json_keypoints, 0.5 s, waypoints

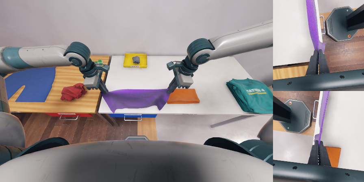R 419 -194 1109, 0 13 -99, 100 -1 0, 3. L 421 188 1095, 0 -11 -99, -100 0 0, 4. Base. Head 0 57. Camera 125 0 1566, 54 0 -84, 0 -100 0
{"right": {"points": [419.1, -209.1, 1228.2, 407.6, -193.9, 1109.2, 430.5, -194.0, 1109.2]}, "left": {"points": [421.1, 201.0, 1214.7, 409.4, 188.1, 1095.3, 433.2, 188.1, 1095.4]}, "base": [0.0, 0.0, 0.000], "head": [0.001, 1.000]}

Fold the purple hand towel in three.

{"right": {"points": [418.7, -209.7, 1227.6, 408.6, -194.5, 1108.6, 428.8, -194.6, 1108.6]}, "left": {"points": [421.6, 201.3, 1213.8, 411.7, 188.6, 1094.4, 431.7, 188.5, 1094.5]}, "base": [-0.2, -0.1, 0.000], "head": [-0.001, 0.999]}
